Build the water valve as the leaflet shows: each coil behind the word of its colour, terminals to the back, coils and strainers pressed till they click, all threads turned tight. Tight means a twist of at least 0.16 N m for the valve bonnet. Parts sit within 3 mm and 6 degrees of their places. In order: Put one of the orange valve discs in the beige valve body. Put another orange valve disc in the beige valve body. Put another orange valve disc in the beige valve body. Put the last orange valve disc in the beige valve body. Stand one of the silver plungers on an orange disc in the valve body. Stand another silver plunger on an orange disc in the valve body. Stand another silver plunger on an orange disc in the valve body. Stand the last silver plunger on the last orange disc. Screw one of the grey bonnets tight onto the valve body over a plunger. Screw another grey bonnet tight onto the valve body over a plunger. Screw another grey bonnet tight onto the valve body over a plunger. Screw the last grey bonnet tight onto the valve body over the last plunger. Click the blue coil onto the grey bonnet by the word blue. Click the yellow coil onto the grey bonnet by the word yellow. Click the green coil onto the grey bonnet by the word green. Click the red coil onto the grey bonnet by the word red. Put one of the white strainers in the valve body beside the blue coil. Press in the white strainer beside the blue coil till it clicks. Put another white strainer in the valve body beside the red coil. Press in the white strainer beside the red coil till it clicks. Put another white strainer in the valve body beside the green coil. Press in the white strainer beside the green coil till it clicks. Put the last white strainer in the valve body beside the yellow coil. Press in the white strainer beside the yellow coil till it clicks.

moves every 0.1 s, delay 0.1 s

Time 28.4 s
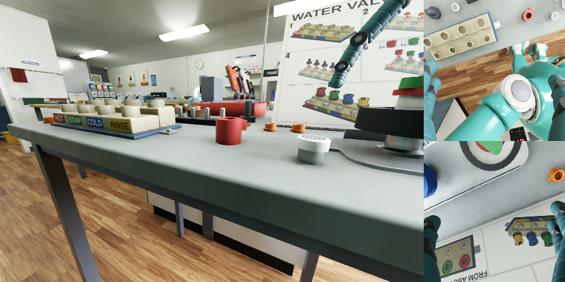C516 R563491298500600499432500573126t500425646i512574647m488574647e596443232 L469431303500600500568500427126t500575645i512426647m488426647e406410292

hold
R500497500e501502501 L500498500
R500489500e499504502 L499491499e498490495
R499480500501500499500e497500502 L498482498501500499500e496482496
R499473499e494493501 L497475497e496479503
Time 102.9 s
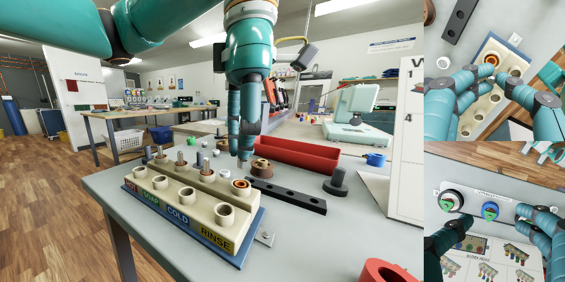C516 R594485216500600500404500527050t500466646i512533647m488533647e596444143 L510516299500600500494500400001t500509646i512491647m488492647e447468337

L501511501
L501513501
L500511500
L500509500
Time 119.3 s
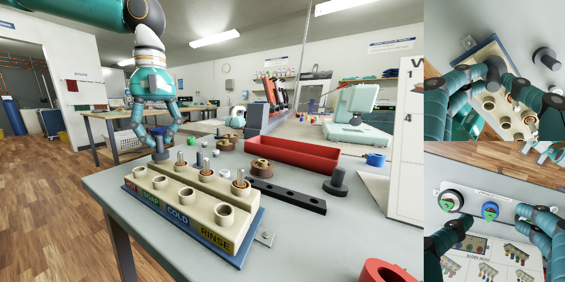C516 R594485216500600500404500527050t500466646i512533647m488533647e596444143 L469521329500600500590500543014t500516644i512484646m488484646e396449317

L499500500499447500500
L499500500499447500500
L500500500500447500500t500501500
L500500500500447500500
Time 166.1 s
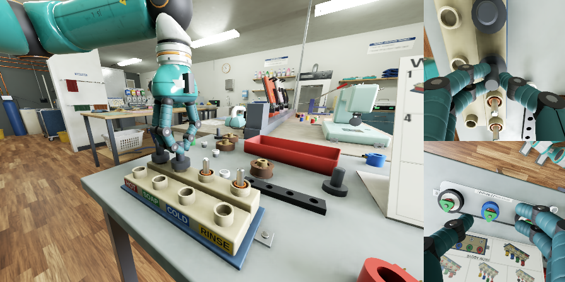C516 R594485216500600500404500527050t500466646i512533647m488533647e596445143 L483522320500600500572500569006t500512645i512487646m488489646e409468330

L498500500501555500500
L498500501501555500500
L498500501501555500500
L498500501501554500500
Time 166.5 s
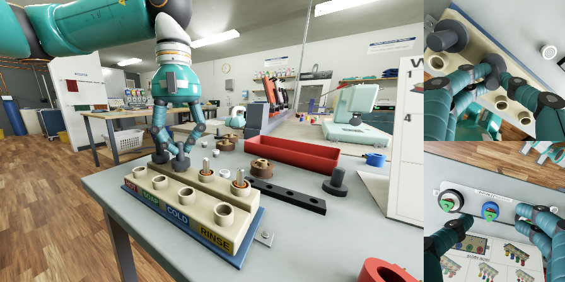C516 R594485216500600500404500527050t500466646i512533647m488533647e596445143 L483522319501600500600499495006t500513645i512488646m488490646e409470330

L498500502501555501500
L498500502501555501500
L498500502500555500500
L498500502500555500500
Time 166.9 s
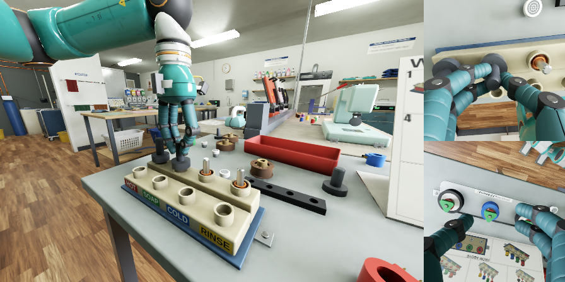C516 R594485216500600500404500527050t500466646i512533647m488533647e596445143 L483522319500600500564500423006t500513645i512488646m488491646e409471330

L499500502501554500500t500487494m500505498
L499500502501555500500
L499500502501555500500
L499500503500555499500
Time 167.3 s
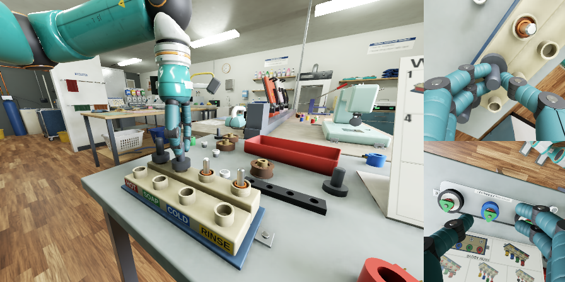C516 R594485216500600500404500527050t500466646i512533647m488533647e596445143 L483522319500600500488500401006t500513645i512488646m488491646e409473330

L499500503500554499500
L500500502501555500500
L500500502501555500500
L500499502500554500500e500498500
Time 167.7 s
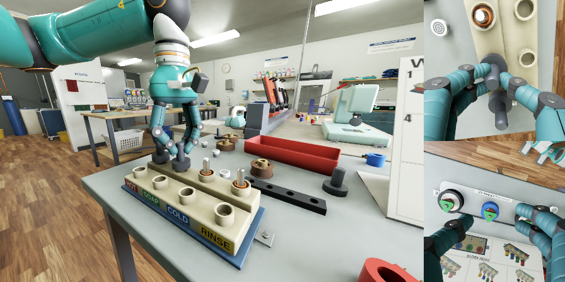C516 R594485216500600500404500527050t500466646i512533647m488533647e596445143 L482522319500600500420500441006t500513645i512488646m488490646e409474330

L500499502500547500500
L500500502501538500500
L500500501501522499500
hold
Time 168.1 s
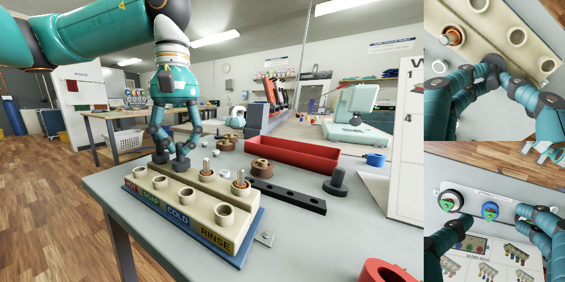C516 R594485216500600500404500527050t500466646i512533647m488533647e596445143 L482522320500600500400500500006t500513645i512488646m488490646e409474330

L500499501500501500500t500489495i500509496m500504498
Lt500491496i500507497m500502499
Lt500493497i500506498
Lt500498499i500502499m500501500
L501500501t500501500i500499500m500499500
Lt500502500i500498500m500498500
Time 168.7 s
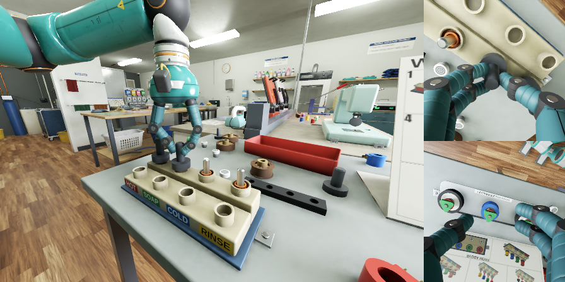C516 R594485216500600500404500527050t500466646i512533647m488533647e596445143 L482522320500600500400500503008t500513645i512486646m488489646e409474330

Lt500503500i500497500m500497500
Lt500504500i500496500m500496500
Lt500512500i500488500m500487500
Lt500515500i500486500m500483500
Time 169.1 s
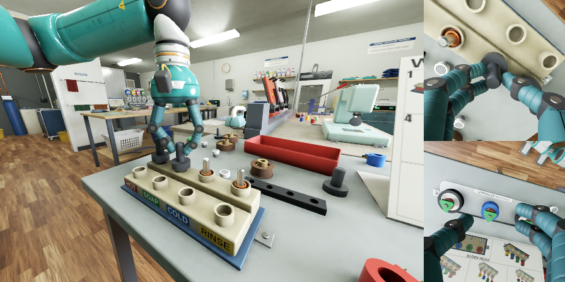C516 R594485216500600500404500527050t500466646i512533647m488533647e596445143 L483522320500600500400500503014t500517645i512484646m488487646e409474330

hold
hold
hold
hold
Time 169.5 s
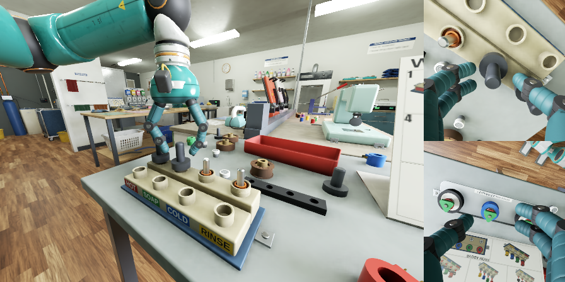C516 R594485216500600500404500527050t500466646i512533647m488533647e596445143 L483522320500600500400500503044t500531645i512470646m488470646e409474330

L500500500500499500500
L500500500500493500500
L500500500500484500500
L500499500500470500500
L500499499500458500500
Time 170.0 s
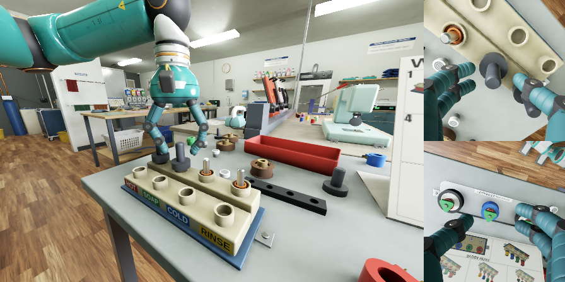C516 R594485216500600500404500527050t500466646i512533647m488533647e596445143 L483522320500600500400500491044t500531645i512470646m488470646e409474330

L500500499499452500500
L500500500499449500500
L500500500500448500500
L501500500500448500500
